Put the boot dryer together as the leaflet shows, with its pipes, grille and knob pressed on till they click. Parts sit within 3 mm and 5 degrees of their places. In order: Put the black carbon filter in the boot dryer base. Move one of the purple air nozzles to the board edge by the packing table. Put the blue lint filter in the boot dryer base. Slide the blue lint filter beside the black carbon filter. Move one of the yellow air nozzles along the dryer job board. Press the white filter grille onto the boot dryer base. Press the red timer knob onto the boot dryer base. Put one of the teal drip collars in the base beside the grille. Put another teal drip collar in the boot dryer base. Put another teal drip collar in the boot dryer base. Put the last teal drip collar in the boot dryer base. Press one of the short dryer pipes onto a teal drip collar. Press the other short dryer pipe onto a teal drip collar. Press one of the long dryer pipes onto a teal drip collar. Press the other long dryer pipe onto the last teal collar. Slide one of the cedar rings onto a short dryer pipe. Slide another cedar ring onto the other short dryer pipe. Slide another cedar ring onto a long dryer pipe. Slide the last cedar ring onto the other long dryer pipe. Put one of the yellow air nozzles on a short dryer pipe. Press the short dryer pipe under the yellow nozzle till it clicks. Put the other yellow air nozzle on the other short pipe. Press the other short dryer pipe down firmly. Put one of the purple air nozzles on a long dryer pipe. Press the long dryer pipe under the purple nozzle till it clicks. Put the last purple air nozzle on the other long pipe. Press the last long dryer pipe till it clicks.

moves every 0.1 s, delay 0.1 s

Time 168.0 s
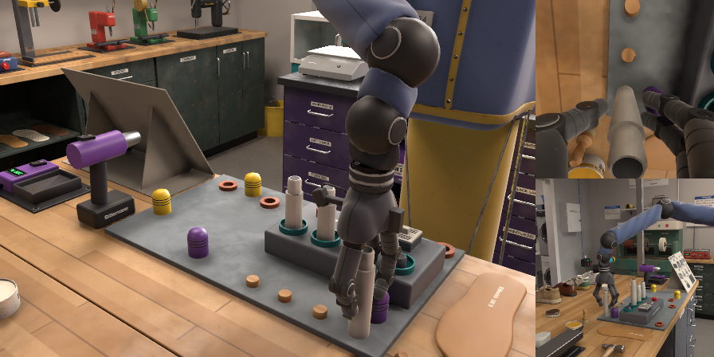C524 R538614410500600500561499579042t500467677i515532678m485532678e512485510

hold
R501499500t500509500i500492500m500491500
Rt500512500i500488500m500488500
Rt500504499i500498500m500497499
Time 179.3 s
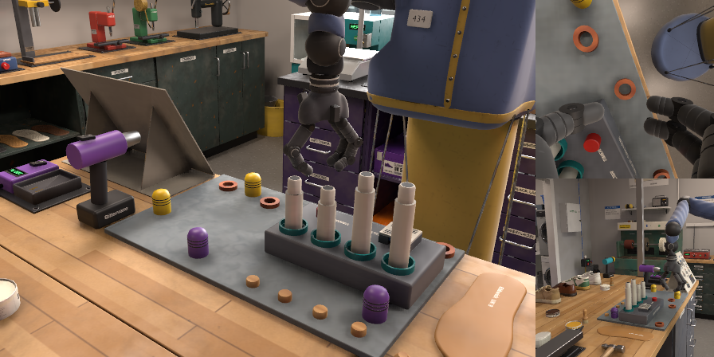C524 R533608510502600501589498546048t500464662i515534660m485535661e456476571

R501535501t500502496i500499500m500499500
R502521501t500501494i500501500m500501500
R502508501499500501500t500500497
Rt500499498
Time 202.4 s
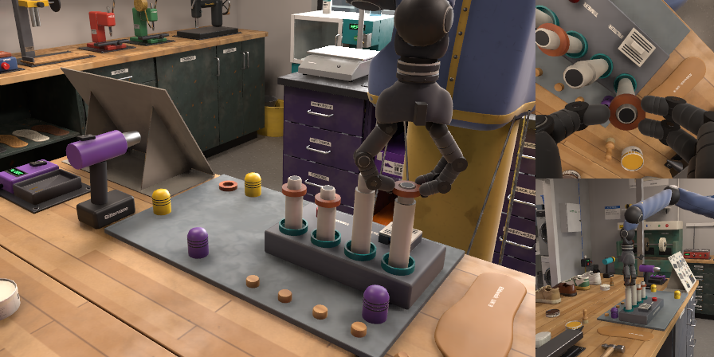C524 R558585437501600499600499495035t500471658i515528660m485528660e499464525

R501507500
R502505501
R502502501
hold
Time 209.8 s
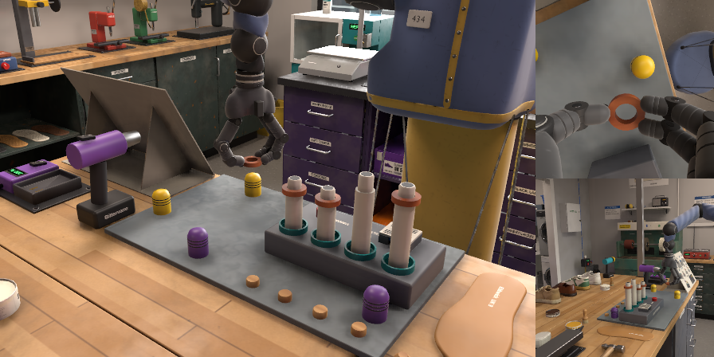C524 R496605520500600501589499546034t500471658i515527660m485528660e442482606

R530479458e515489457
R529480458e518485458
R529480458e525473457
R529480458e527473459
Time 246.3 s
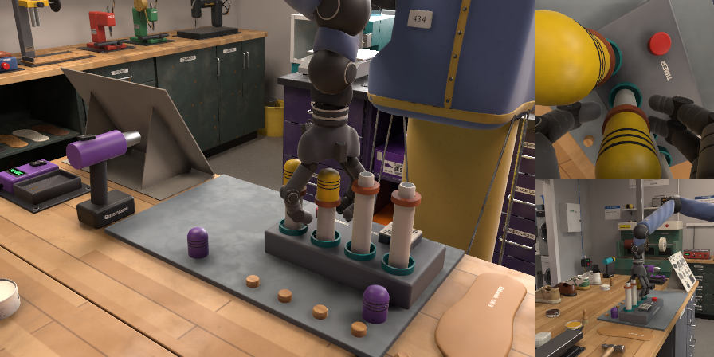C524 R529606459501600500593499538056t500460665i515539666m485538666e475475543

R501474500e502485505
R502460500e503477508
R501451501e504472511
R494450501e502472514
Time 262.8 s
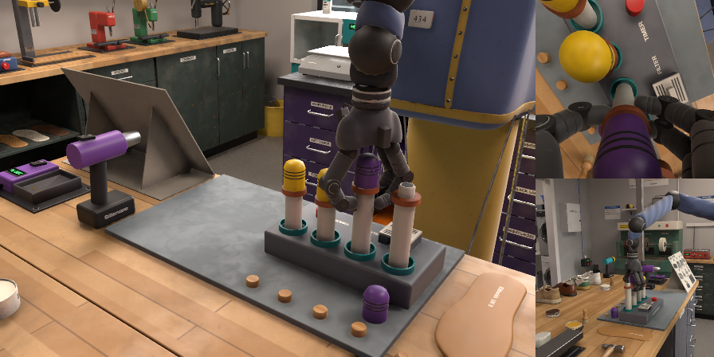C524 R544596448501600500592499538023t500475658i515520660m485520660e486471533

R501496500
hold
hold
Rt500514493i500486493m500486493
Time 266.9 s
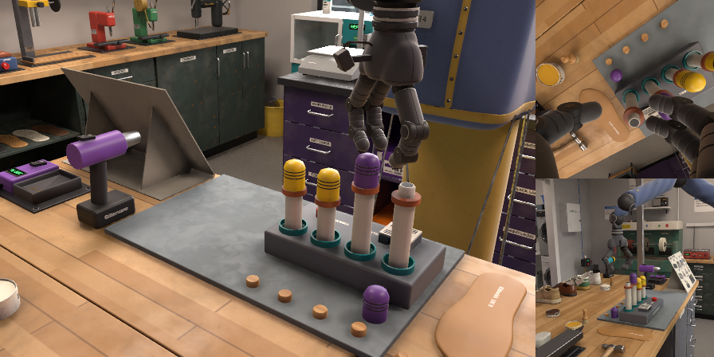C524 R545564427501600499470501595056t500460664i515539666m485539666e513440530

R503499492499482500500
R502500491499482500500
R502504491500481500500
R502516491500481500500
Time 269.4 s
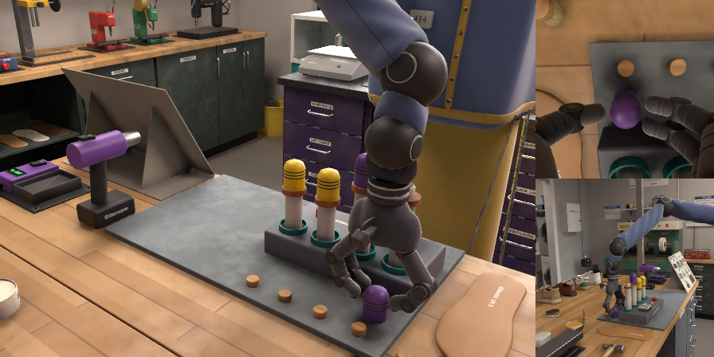C524 R546625420500600501427500568045t500465658i515533660m485533660e511484510

R501506501t500499503i500498500m500498500e498513498
Rt500504501i500494499m500494499e500508498
Rt500500499i500499500m500499500
Rt500505497i500497499m500497499
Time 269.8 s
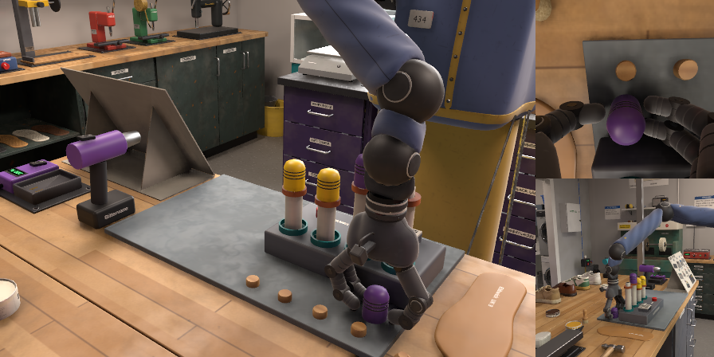C524 R546629420500600500427500568043t500466660i515531660m485531660e510490510

Rt500505499i500497500m500497500
Rt500512500i500490500m500490500
Rt500503499i500497499m500497499
Rt500508496i500493497m500493497
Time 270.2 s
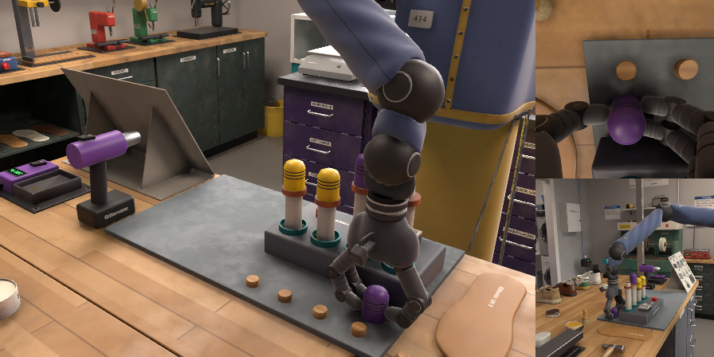C524 R546629419500600500427500568032t500472658i515526660m485526660e510490510

Rt500515491i500488493m500488493
Rt500516492i500487494m500487494
Rt500517493i500485494m500484494
hold
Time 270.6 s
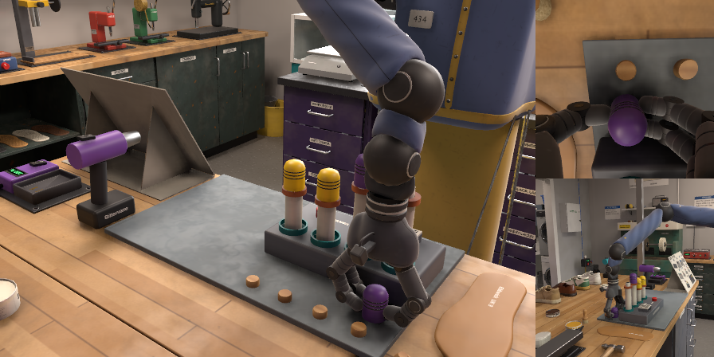C524 R546629420500600500427500568030t500474657i515525659m485526659e510490510

Rt500517492m500484493
Ri500484493
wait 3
R501499501
hold
hold
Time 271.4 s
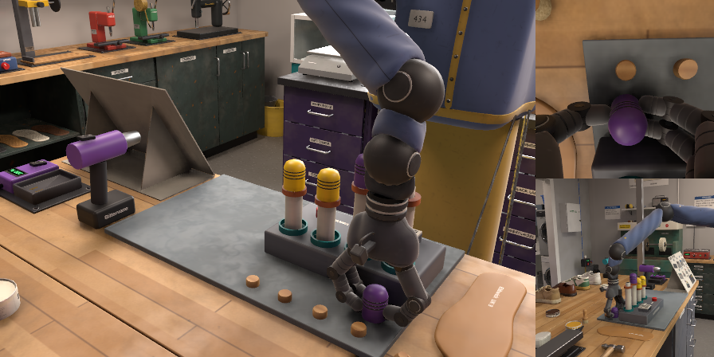C524 R546629420500600500427500568029t500474657i515525660m485526660e510490510

hold
R501487501
R501473501
R501458500
R501450500
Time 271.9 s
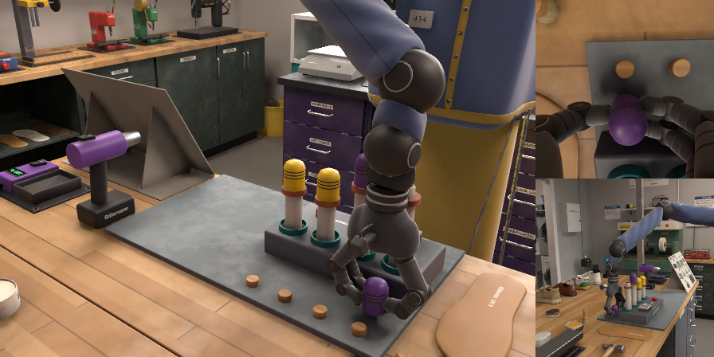C524 R546624420500600500427500568029t500474657i515525660m485526660e509486511

R501446500
R501446500
R501446500501502500500
R503446502501504500500
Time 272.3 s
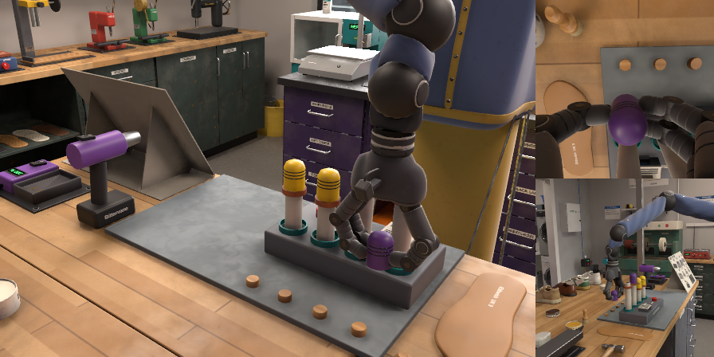C524 R546602420500600499427500568029t500474657i515525660m485526660e509472515

R505449505501507500500
R507452507501511500500
R508464510502515500500
R508476510502518500500
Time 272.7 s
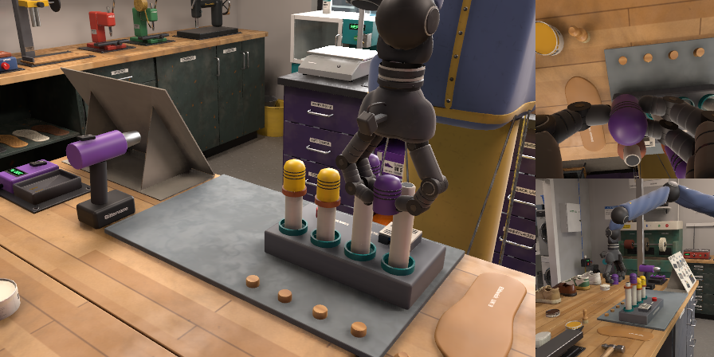C524 R547580422500600500435500576029t500474657i515525660m485526660e509460521

R509487511502518500500
R509491511502518500500e500500500
R510492511502518500500e499500501
R510490511501518500500e501495502
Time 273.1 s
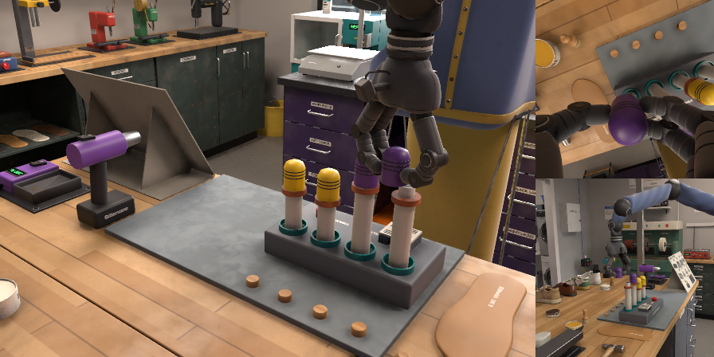C524 R550573427501600502457498590029t500474657i515525660m485526660e507457523

R510491512501518500500e503491503
R509491512502518500500t500516493m500483492e501494503
R509492512502518500500e497500502
R508494510501518499500e497498503
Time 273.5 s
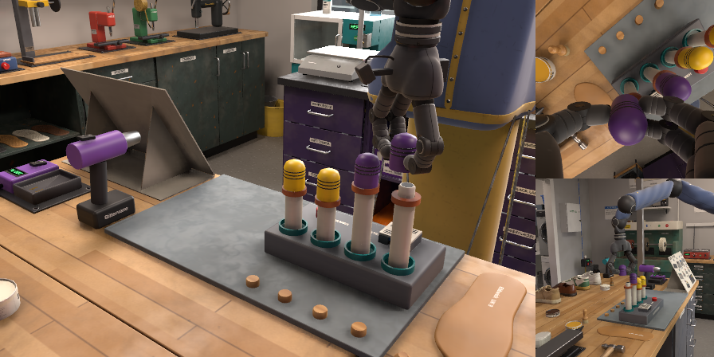C524 R554569432501600503484497599029t500474657i515525660m485526660e507453525

R509502510501518499500e499498502
R509512510501516500500e496506499
R507520507501510500500e494515495
R504522503
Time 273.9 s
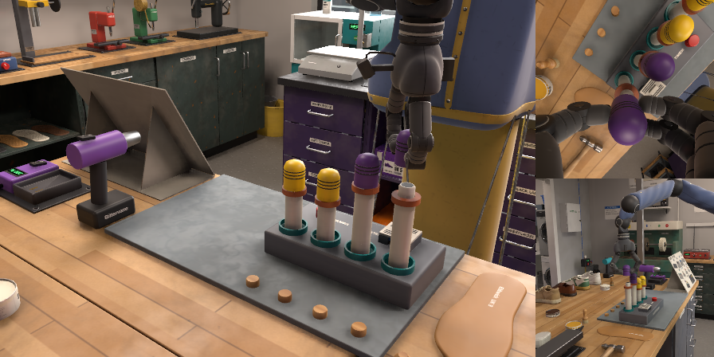C524 R557570436503600504510496599029t500474658i515525660m485526660e505453527

R502515501
R501504501500500500500
hold
R502498501
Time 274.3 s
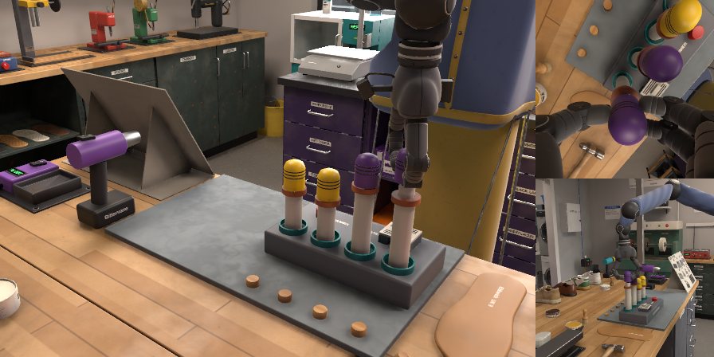C524 R558577437503600505513495599029t500474658i515525660m485526660e504457525

hold
hold
R502499499
R502499499
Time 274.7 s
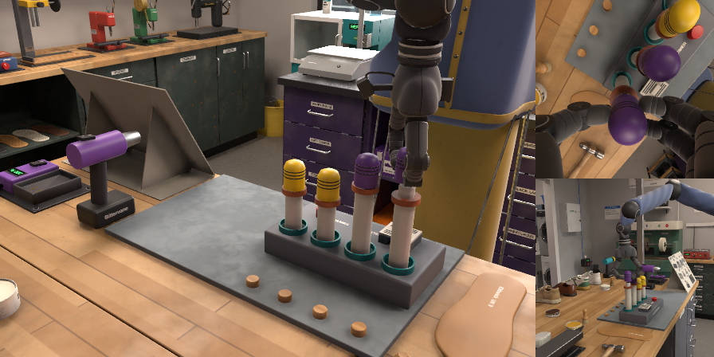C524 R558577437503600505513495599029t500474658i515525660m485526660e504457525

hold
hold
R502502501
R502505500500501499500
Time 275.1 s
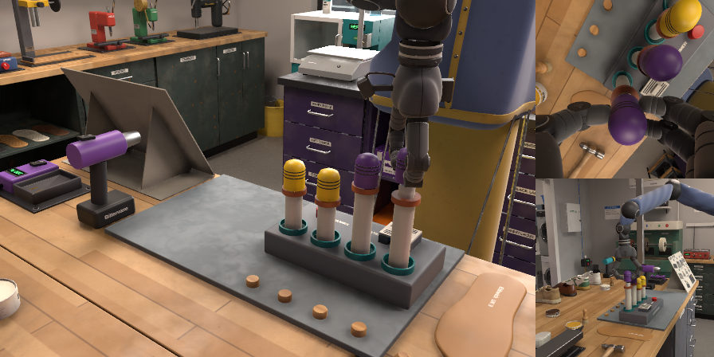C524 R558577437503600505513495599029t500474658i515525660m485526660e504457525

R502507500
R501507500
R502508501
R502508501
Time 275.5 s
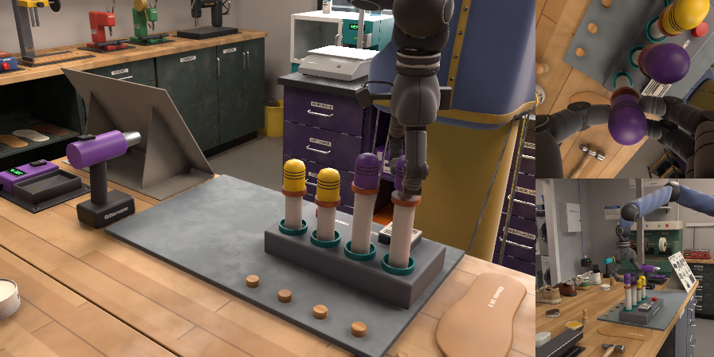C524 R558580436504600505514495599029t500474658i515525660m485526660e503460524

R502507500
R502505500
hold
R501500500
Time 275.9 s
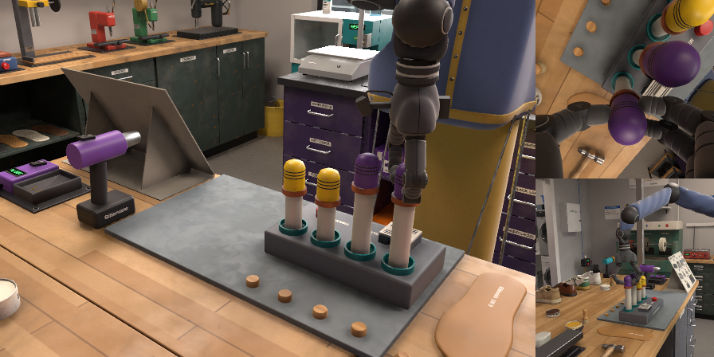C524 R558584437504600505514495599029t500474658i515525660m485525660e503462524

hold
hold
Rt500512495i500488494m500487493
Rt500504498i500496498m500495498
Rt500499500i500501500m500501500
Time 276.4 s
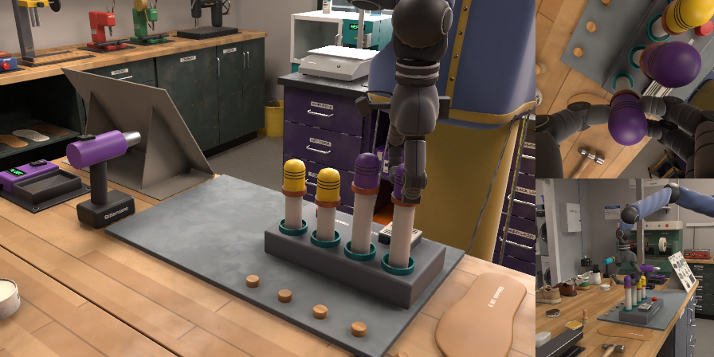C524 R558584436504600505514495599029t500474658i515525660m485525660e503462524

Rt500498500i500502500m500502500
Rt500497500i500503500m500503500
Rt500496500i500504500m500504500
Rt500490504i500512506m500512506
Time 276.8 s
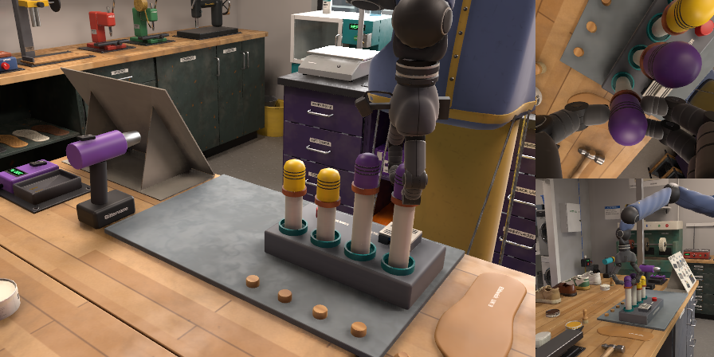C524 R558584436504600505514495599034t500471658i515527660m485528660e503462524

Rt500490506i500510506
Rt500494505m500507505
Rm500502501
R502500501t500500501
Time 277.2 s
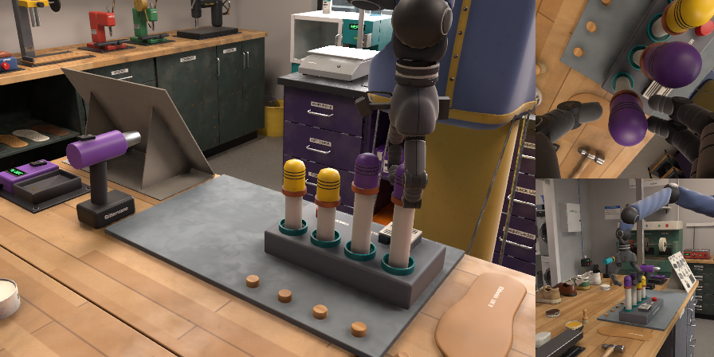C524 R558584436504600505514495599055t500461663i515538666m485539666e503462524

R502507501499500501500
R502514500498500502500
R501519500498499502500t500499500
R501521501498499502500
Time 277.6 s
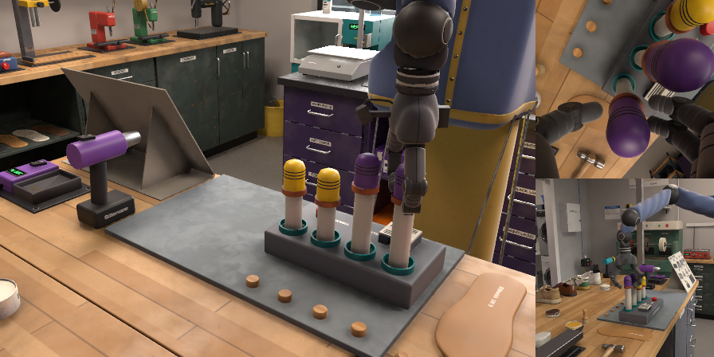C524 R558588436503600503514497599055t500461664i515538666m485539666e502464523

R502519501498500502500
R502515501498500502500
R502508501498500501500
hold
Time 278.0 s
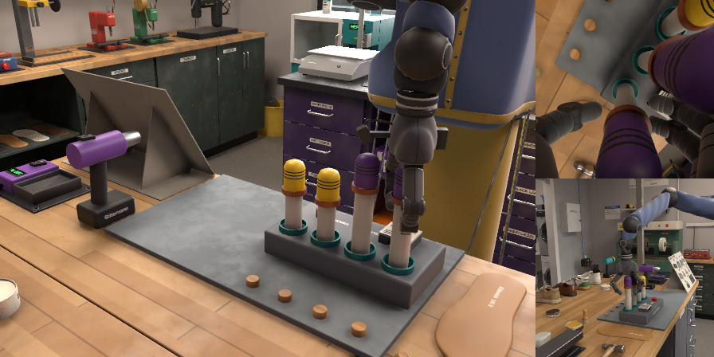C524 R558596437500600501513499599056t500460664i515538666m485539666e502468521

hold
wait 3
Rt500508494i500492494m500491494
Rt500512494i500488494m500488494
Rt500510496i500489496m500489496
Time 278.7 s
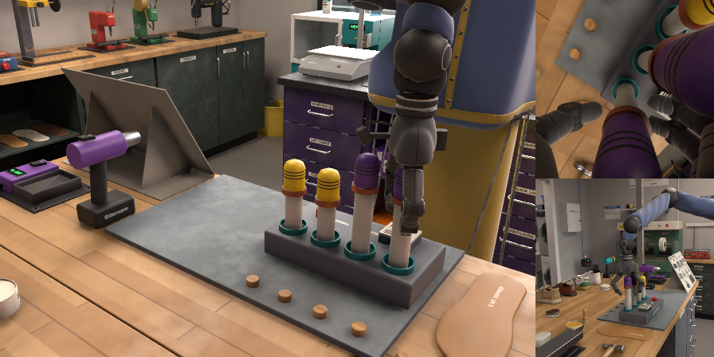C524 R558596437500600500514500599052t500462663i515536664m485537665e501469522

Ri500491499m500491499
Rt500502500i500489500m500489500
Rt500502500i500495500m500494500
Rt500507500i500495500m500499499
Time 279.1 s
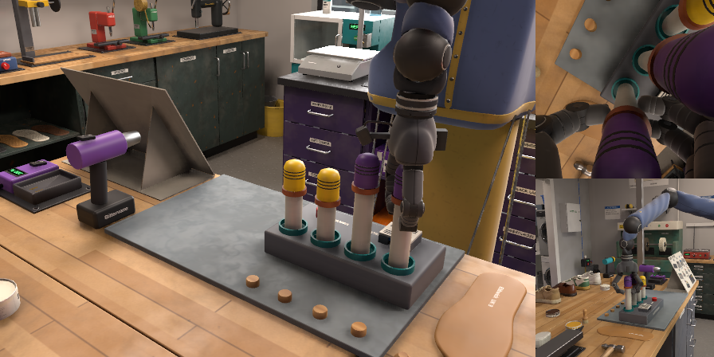C524 R558596437500600500514500599029t500472659i515523660m485523661e501469522

Rt500501500i500499499m500499499
Rt500506497i500494497m500493497
Rt500511493i500488494m500487494
R501498500t500513493
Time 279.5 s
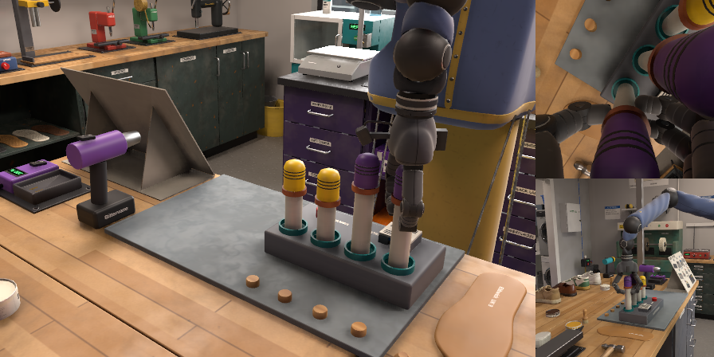C524 R558596437500600500514500599025t500474659i515521660m485521660e501469522

R501495500i500488494m500487494e504497499
R501494499t500515493i500486493m500485493
Rt500516492i500484493m500484493
R501500500t500518491i500483492m500482492
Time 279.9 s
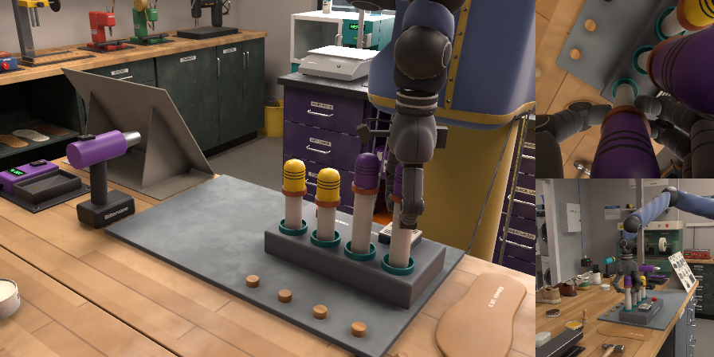C524 R558595437500600500514500599023t500475658i515520660m485521660e502467522

R501503500i500483491m500482491
R501506500
R501507499
R501508500
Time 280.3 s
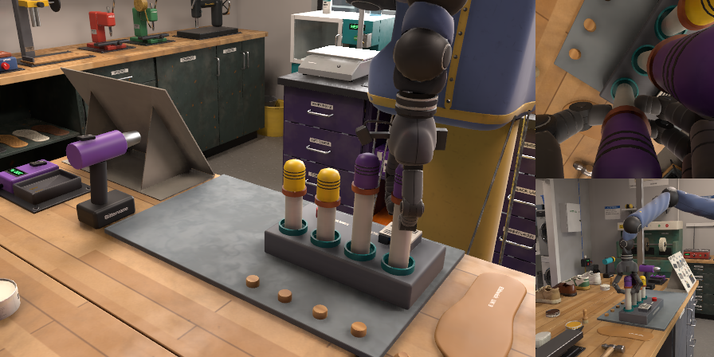C524 R558596437501600500514499599023t500475658i515520660m485521661e502468521

R501510500
R501510499
hold
hold
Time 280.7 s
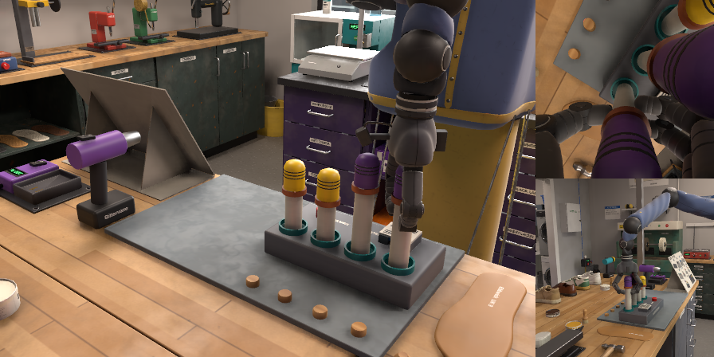C524 R558597437501600501514499599023t500476657i515521660m485521660e502468521

R501504499
R501500499
R501498499
R501497500
R501497500
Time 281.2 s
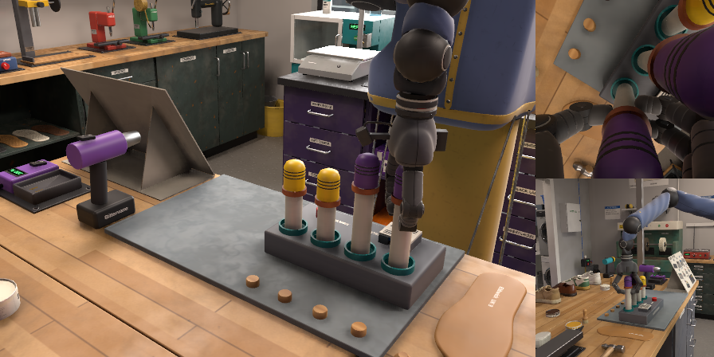C524 R558596437501600501513499599023t500476658i515521660m485522661e502468521

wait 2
Rt500509496i500491496m500490496
Rt500500499i500499500m500499500
Rt500499500i500501500m500501500
Rt500497500i500503500m500503500
Rt500497499i500504499m500504499
